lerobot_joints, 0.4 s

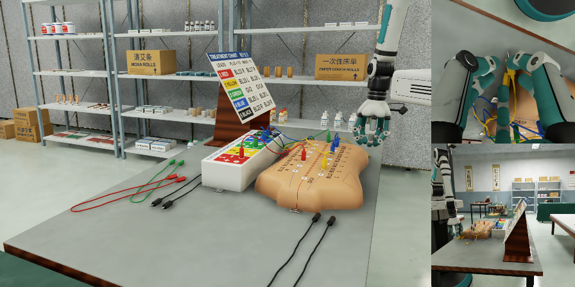R joints -4 35 135 25 12 -124, 397 47 59, -2 8 -100, -24 97 9, 38, tips 0 -20 147, 19 -6 147, 18 24 146, -18 25 147, -20 -7 147. Torso joints 767. Base. Camera -565 947 395, 91 -31 -27, -32 -95 -1
{"j1.pos": -4.1, "j2.pos": 34.7, "j3.pos": 135.4, "j4.pos": 25.2, "j5.pos": 11.6, "j6.pos": -124.3, "grip.pos": 24, "thumb_x.pos": 0.0, "thumb_y.pos": -20.1, "thumb_z.pos": 146.7, "index_x.pos": 19.4, "index_y.pos": -6.2, "index_z.pos": 146.8, "middle_x.pos": 17.7, "middle_y.pos": 24.2, "middle_z.pos": 146.3, "ring_x.pos": -17.9, "ring_y.pos": 24.6, "ring_z.pos": 146.5, "little_x.pos": -19.6, "little_y.pos": -6.6, "little_z.pos": 146.7, "t1.pos": 766.6, "forward.pos": 0.0, "left.pos": 0.0, "turn_left.pos": 0.0}

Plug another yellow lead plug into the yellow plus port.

{"j1.pos": -3.2, "j2.pos": 36.8, "j3.pos": 135.2, "j4.pos": 29.3, "j5.pos": 10.0, "j6.pos": -129.5, "grip.pos": 24, "thumb_x.pos": 0.0, "thumb_y.pos": -20.0, "thumb_z.pos": 146.7, "index_x.pos": 19.4, "index_y.pos": -6.3, "index_z.pos": 146.9, "middle_x.pos": 17.5, "middle_y.pos": 24.2, "middle_z.pos": 146.3, "ring_x.pos": -17.9, "ring_y.pos": 24.6, "ring_z.pos": 146.6, "little_x.pos": -19.8, "little_y.pos": -6.7, "little_z.pos": 146.8, "t1.pos": 766.5, "forward.pos": 0.1, "left.pos": -0.1, "turn_left.pos": 0.0}
